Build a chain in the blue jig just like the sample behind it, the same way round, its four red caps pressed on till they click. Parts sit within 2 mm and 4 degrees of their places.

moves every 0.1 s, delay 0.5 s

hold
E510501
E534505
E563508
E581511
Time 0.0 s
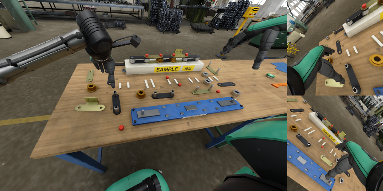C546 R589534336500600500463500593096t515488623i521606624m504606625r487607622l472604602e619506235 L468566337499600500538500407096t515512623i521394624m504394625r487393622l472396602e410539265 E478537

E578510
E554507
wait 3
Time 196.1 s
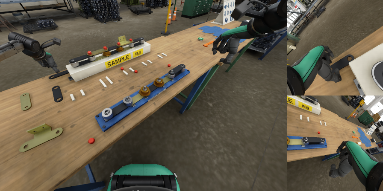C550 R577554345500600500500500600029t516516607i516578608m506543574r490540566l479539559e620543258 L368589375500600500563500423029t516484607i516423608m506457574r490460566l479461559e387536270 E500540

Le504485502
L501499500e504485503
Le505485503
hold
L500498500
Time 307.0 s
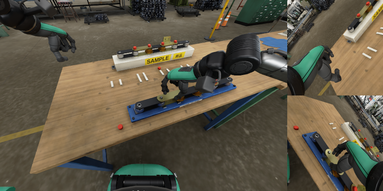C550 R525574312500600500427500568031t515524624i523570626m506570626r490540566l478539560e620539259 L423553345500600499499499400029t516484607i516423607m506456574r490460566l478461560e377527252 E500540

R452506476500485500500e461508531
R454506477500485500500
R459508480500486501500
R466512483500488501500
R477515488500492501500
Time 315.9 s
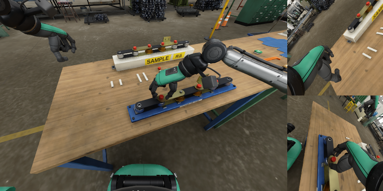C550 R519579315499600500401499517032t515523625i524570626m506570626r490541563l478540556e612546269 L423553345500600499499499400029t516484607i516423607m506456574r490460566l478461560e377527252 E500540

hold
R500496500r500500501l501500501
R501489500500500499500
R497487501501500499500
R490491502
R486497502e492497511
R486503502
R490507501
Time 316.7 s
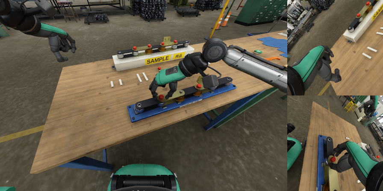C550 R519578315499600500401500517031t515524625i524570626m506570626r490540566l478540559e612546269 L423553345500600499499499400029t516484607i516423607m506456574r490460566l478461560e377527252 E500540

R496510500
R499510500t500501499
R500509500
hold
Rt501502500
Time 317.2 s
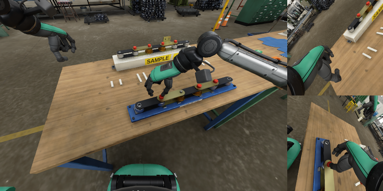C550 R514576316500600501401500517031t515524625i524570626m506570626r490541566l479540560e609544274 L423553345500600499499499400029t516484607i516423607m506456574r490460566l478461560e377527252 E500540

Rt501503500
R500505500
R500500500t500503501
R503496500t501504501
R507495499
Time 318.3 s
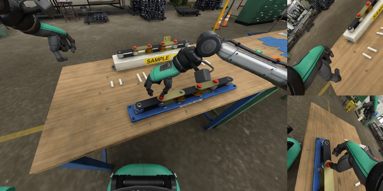C550 R514575316501600501401501517029t515526625i524570626m506570626r490541566l479540560e609544273 L423553345500600499499499400029t516484607i516423607m506456574r490460566l478461560e377526252 E500540

R500508500
hold
hold
hold
Rt500506500i500494500m500494500
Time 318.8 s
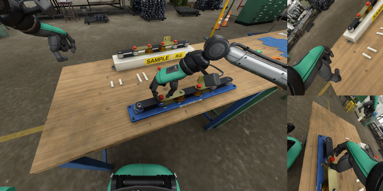C550 R519578315500600501401500517031t515524625i524570626m506570626r490541566l479540560e613545269 L423553345500600499499499400029t516484607i516423607m506456574r490460566l478461560e377527252 E500540

hold
Ri500493500m500494500
Rt500507500i500493500m501498499
Rt500506500i500493500
Rt500506500i500493500
Rt500508499i499498499
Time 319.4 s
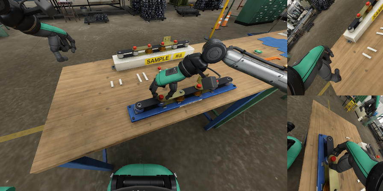C550 R519579315501600501401500517028t515524625i524567626m506568626r490541566l479540560e613545269 L423553345500600499499499400029t516484607i516423607m506456574r490460566l478461560e377527252 E500540

Rt500508499
Rt501509497i499493498m499496499r500500499
Rt501515495i498488497m499493498r500500497l500500497
Rt502520492i497485495m499491496
Rr500500497
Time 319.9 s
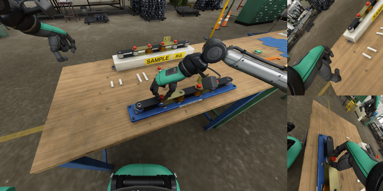C550 R519579315500600501401500517018t515530625i525560627m507566626r490541566l479540560e612545269 L423553345500600499499499400029t516484607i516423607m506456574r490460566l478461560e377527252 E500540

Rt502520493m500495498r500500497l501501498
Ri498488496l501501498
Rr500500497l501501498
Rr500500497l500500498
hold
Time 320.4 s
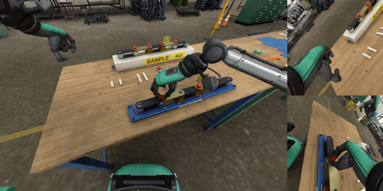C550 R519579315500600501401500517012t514533624i524558626m506561624r490540563l479540557e613545269 L423553345500600499499499400029t516484607i516423607m506456574r490460566l478461560e377527252 E500540

Rr500501497l500500498
R500500500
R500499500
R500497500t503520493i497487495r499501499l500501498
R500496500
hold
R500497500r500501499
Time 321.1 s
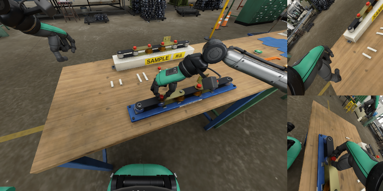C550 R519579315500600501401500517011t514533624i524558626m506561624r490541559l479541553e613545269 L423553345500600499499499400029t516484607i516423607m506456574r490460566l478461560e377527252 E500540

hold
hold
hold
Rt501510497i498493498m500497499
Rt499500500i500499500m500499500
Rt500499500i500501500m500501500
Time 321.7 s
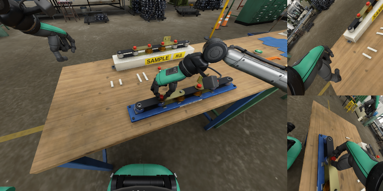C550 R519579315500600500401500517011t515533624i525558626m506561624r490542556l478542551e613545269 L423553345500600499499499400029t516484607i516423607m506456574r490460566l478461560e377526252 E500540

Rt500499500i500501500m500502500
Rt500498500i500502500m500503500
Rt500498500i500502500m500503500
Rt500492500i499511499m500509500r500499504l500499503
Ri499510499m500507501
Rt500495500i499507499m500504501r500497504l501498506
Rr500499505l500499504
Rm500499500r500499505l500500503
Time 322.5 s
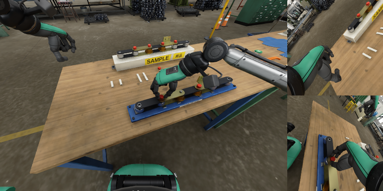C550 R519578315500600501401500517017t515531625i525561627m506564625r490543556l478542551e613545269 L423553345500600499499499400029t516484607i516423607m506456574r490460566l478461560e377527252 E500540

Rl500500502
Ri500499500r500500502
Rr500500502l500500502
hold
Rl501500501
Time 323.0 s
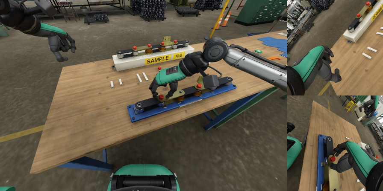C550 R519578315500600501401500517032t514524625i524570626m506570626r490540562l478540556e613545269 L423553345500600499499499400029t516484607i516423607m506456574r490460566l478461560e377527252 E500540

hold
R500495500
R500488500l500499500
R500481504500501500500
R501478511500502500500
R502483522500504500500
R503493533500507500500e491495512
R504502543500509500500
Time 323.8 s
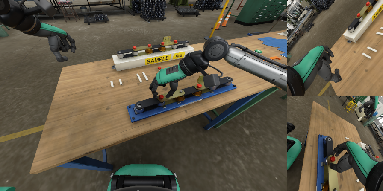C550 R519577315500600501401500517031t514524625i524569626m506570626r490540566l479540559e612545269 L423553345500600499499499400029t516484607i516423607m506456574r490460566l478461560e377527252 E500540

R505506549500510500500
R505508552500510500500
R505508553500511500500
R505507553501511500500
R505507553501511500500e477497518
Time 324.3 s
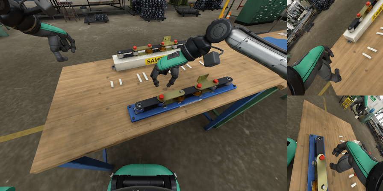C550 R520570326500600500403500525031t514524625i524569626m506570626r490540566l479539559e609542274 L423553345500600499499499400029t516484607i516423607m506456574r490460566l478461560e377526252 E500540

R505508553501511500500e475495518
R505508553501511499500
R505508552501511499500
R505508551501510500500
R505510545502509500500
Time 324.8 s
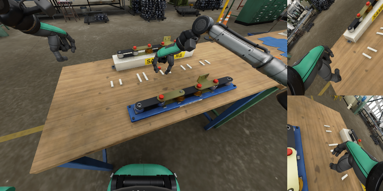C550 R523574354500600499410500543031t514524625i524569626m506570626r490540566l479539559e599543283 L423553345500600499499499400029t516484607i516423607m506456574r490460566l478461560e377526252 E500540

R503514537502507500500
R502516526501505499500
R501517514501503499500
R501513505
R501507501501501500500
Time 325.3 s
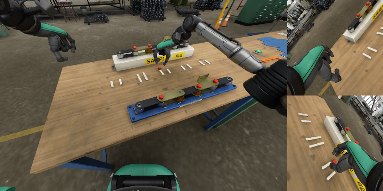C550 R526579381500600498419501559031t514524625i524569626m506570626r490540566l479539559e582541293 L423553345500600499499499400029t516484607i516423607m506456574r490460566l478461560e377527252 E500540

hold
hold
R500499500
hold
hold
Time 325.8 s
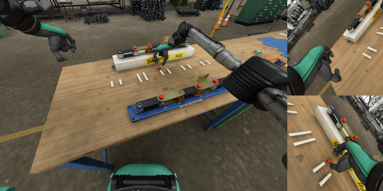C550 R526586390501600499423501564031t514524625i524569626m506570626r490540566l479539559e569541297 L423553345500600499499499400029t516484607i516423607m506456574r490460566l478461560e377527252 E500540

R500508501
R501517501
R501521501
R500518500
R500510500
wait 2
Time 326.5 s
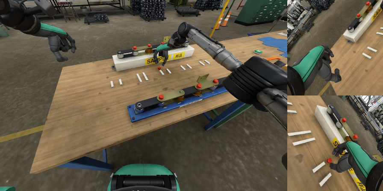C550 R526587390501600500423501564031t514524625i524569626m506570626r490540566l479539559e569542297 L423553345500600499499499400029t516484607i516423607m506456574r490460566l478461560e377527252 E500540

Rt501504500i500496500m500497500
R500500500t501507500i500494500m500494500
Ri500494500
Rt500506500i500494500m500494500
Rt500506500i500494500m500494500
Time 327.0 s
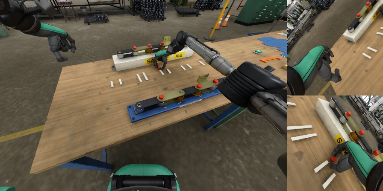C550 R527594391501600500423501564031t514524625i524569626m506570626r490540566l479539559e567545297 L423553345500600499499499400029t516484607i516423607m506456574r490460566l478461560e377527252 E500540

Rt500505500i500494500m500494500
Rt500501499i500499499m500494499
Rt500505498i499497499m500498499
Rt501510497i499496498m500497498r500500498l500501499
Rt501515496i499494499m500496498r500500497l501500497
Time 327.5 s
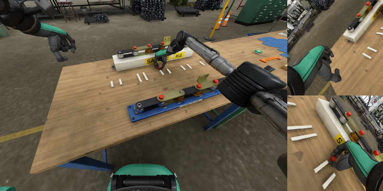C550 R527595391501600500423501564017t515531625i524562626m506563626r490540566l479539559e567545297 L423553345500600499499499400029t516484607i516423607m506456574r490460566l478461560e377527252 E500540

Ri499493498m500495497l501501497
Rr500500497
Rm500494497r500500497l501501498
Rl500500498
Rr500500497l500500498
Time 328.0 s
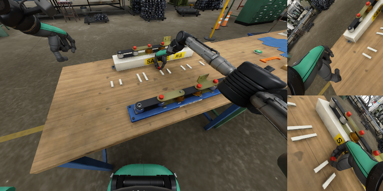C550 R527595391501600500423501564013t515532625i524560626m506560626r490540565l478539559e567545297 L423553345500600499499499400029t516484607i516423607m506456574r490460566l478461560e377527252 E500540

hold
R500495499r500501497l500501498
R500489499
R501482499
R501478497t502513496r500501498l500501498
R503477487500498500500e523493495
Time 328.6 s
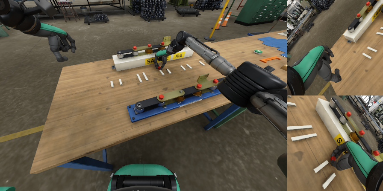C550 R527595391501600500423501564012t515533625i524560626m506560625r490540560l479540554e567545297 L423553345500600499499499400029t516484607i516423607m506456574r490460566l478461560e377527252 E500540

R506479476500497500500e539497489
R509484462500496500500r499501499e549502482
R511488453500495500500e551506477
R512489449499494501500e548504473
R512491448499494501500
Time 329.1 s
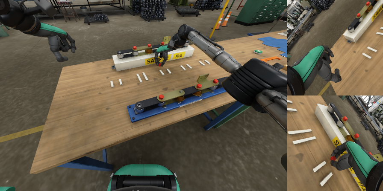C550 R527587389501600500423501564012t515533625i524560626m506560625r490541557l478541552e570543297 L423553345500600499499499400029t516484607i516423607m506456574r490460566l478461560e377527252 E500540

R512490449499494500500
R512490448499494500500
R512490448498494500500
R512490449498494500500
R511490450499494500500e526492468
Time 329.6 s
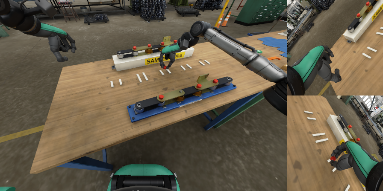C550 R532579368501600501418500557012t515533624i524560626m506560625r490542556l478542551e593543287 L423553345500600499499499400029t516484607i516423607m506456574r490460566l478461560e377527252 E500540

R510491452499494500500e524489468
R509494458499495501500
R508499466499496501500
R505505478
R503510488
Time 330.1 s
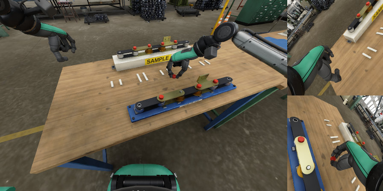C550 R538574342501600501413500549012t515533624i524560626m506560625r490542556l478542551e612543271 L423553345500600499499499400029t516484607i516423607m506456574r490460566l478461560e377527252 E500540

R501508496499499500500
hold
R500500500
hold
hold
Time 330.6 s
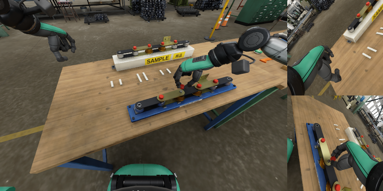C550 R542573324500600501410499543012t515533624i524560626m506560625r490542556l478542551e621539256 L423553345500600499499499400029t516484607i516423607m506456574r490460566l478461560e377527252 E500540

R501503500
R501505501499500499500
R501507501
R501506501
R500506500
R500506499
hold
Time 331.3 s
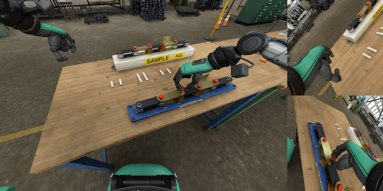C550 R542575323500600500409500542012t515533624i524560626m506560625r490542556l478542551e622540255 L423553345500600499499499400029t516484607i516423607m506456574r490460566l478461560e377527252 E500540

R500501500
hold
hold
hold
Rt501506498i499496499m500497499
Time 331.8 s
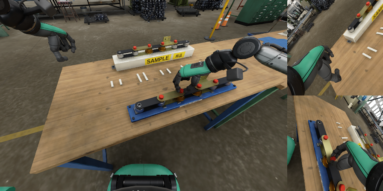C550 R543579324501600499409501542012t515533624i524560626m506560625r490542556l478542551e622540255 L423553345500600499499499400029t516484607i516423607m506456574r490460566l478461560e377527252 E500540

Rt500499500i500499500m500499500
Ri500501500m500501500
Rt500499500i500502500m500502500
Rt500499500i500503500m500503500
Rt500498500i500503500m500503500
Rt500492500i500509500m500508500r500500503l500499503
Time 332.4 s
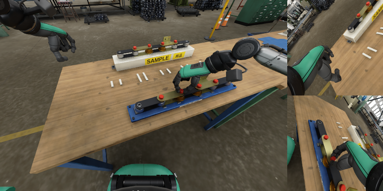C550 R543579324501600499409501542013t515533624i524560626m506560625r490542556l478542551e622540255 L423553345500600499499499400029t516484607i516423607m506456574r490460566l478461560e377527252 E500540

Rt500493500i500507500r500499504
Rm500505500r500498508l501498506
Rl500499503
Rl500500503
Rr500500502l500500502
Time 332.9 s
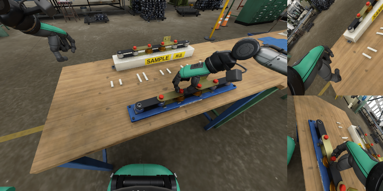C550 R543579324501600499409501542018t515530625i524563626m506563625r490542556l478542551e622541255 L423553345500600499499499400029t516484607i516423607m506456574r490460566l478461560e377527252 E500540

Rr500500502
hold
Rl501500501
hold
hold
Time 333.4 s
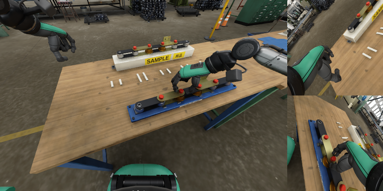C550 R543579324501600499409501542031t515523625i524570626m507570625r490540564l478540557e622541255 L423553345500600499499499400029t516484607i516423607m506456574r490460566l478461560e377527252 E500540

R500493500l500499501
R499487500
R493488502
R488494505
R487500506
R489505505
R494509503
R498509501t500501500
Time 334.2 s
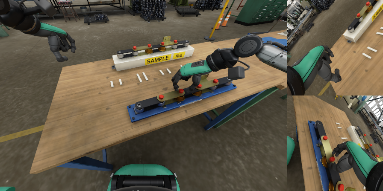C550 R542576324501600499409501542032t515523625i524570626m507570625r490540566l479539559e621540256 L423553345500600499499499400029t516484607i516423607m506456574r490460566l478461560e377527252 E500540

R499509500i499500499
Rt500504499
Rt501504500
Rt502505499
R501508500t501506500
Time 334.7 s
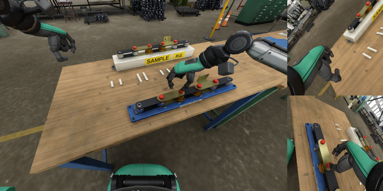C550 R537576326501600499409501542034t515521625i524570626m507570625r490540566l478539560e619542261 L423553345500600499499499400029t516484607i516423607m506456574r490460566l478461560e377527252 E500540

R501503500
R501498500t501507500
R504496498
R508495496t501503499
R512497494t500498500
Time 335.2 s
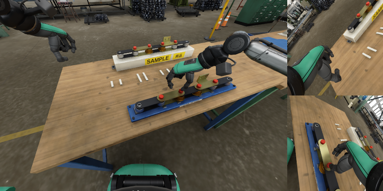C550 R537577327502600499409502542034t514521624i523570625m507570625r490540566l478539560e618542262 L423553345500600499499499400029t516484607i516423607m506456574r490460566l478461560e377527253 E500540

R512500493t500496500
R509505495
R505510498
R502512500
R500510500
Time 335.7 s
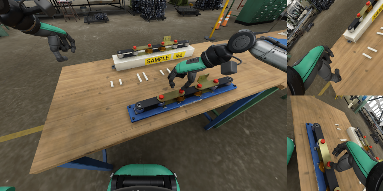C550 R539575325501600499409501542027t515528624i523570625m507570625r490540566l478539560e619541259 L423553345500600499499499400029t516484607i516423607m506456574r490460566l478461560e377526252 E500540

R500506499
hold
hold
R500502500t500503500i500499500m500498500
Rt500505500i500497500m500495500
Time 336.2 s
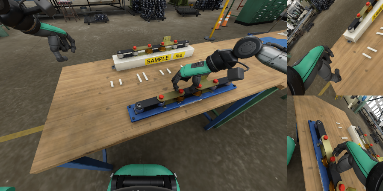C550 R543578324501600499409501542031t515524624i523570625m507570625r490540566l478539560e622541255 L423553345500600499499499400029t516484607i516423607m506456574r490460566l478461560e377526252 E500540

hold
Rt500504500i500497500m500496500
Rt500504500i500497500m500496500
Ri500497500m500496500
Rt500503500i500496500m500496500
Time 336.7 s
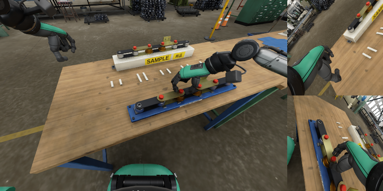C550 R543580324500600500409500542029t515525624i523569625m506569625r490540566l478539560e622541255 L423553345500600499499499400029t516484607i516423607m506456574r490460566l478461560e377527252 E500540

Rt500499500m500495500
Ri500496500m500495500
Ri500496500m500501500
Ri500496500
Ri500496500m500502500
Ri500495500
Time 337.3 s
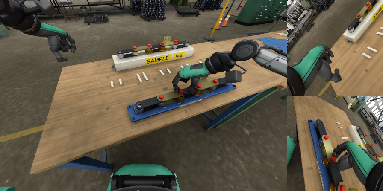C550 R542580324500600500409500542018t515531624i523566625m506561625r490540566l478539560e622541255 L423553345500600499499499400029t516484607i516423607m506456574r490460566l478461560e377527252 E500540

Ri500495500
Ri500495500
Rt500501500i500498500
Rt500508498i499496498m500497498r500501499l501500499
Rt501515496i499493497m499493497r500500497l501500497
Rt501519494i498490496m499492496
Rr500500497
